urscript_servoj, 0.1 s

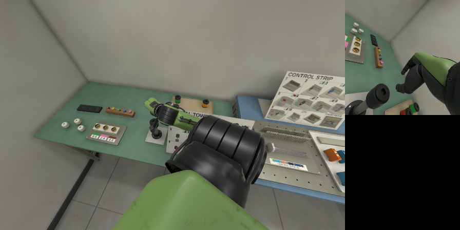R joints -13 38 141 -76 33, 430 -300 223, 30 -23 -92, 93 -13 34, 20, tips 15 22 124, 15 70 125, 6 44 74, -10 40 66. Torso joints 749. Base. Head -52 54. Camera 95 -58 734, 36 -46 -81, -79 -61 0
servoj([-0.2340, 0.6665, 2.4533, -1.3217, 0.5843])
rq_move(201)
set_thumb([0.015, 0.022, 0.124])
set_index([0.015, 0.070, 0.125])
set_middle([0.006, 0.044, 0.074])
set_ring([-0.010, 0.040, 0.066])
set_torso([0.749])
set_base([0.000, 0.000, 0.0000])
set_head([-0.9085, 0.9424])

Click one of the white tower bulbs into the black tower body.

servoj([-0.3597, 0.9162, 2.4300, -1.0854, 0.7340])
rq_move(207)
set_thumb([0.015, 0.026, 0.124])
set_index([0.016, 0.065, 0.124])
set_head([-0.9062, 0.9419])
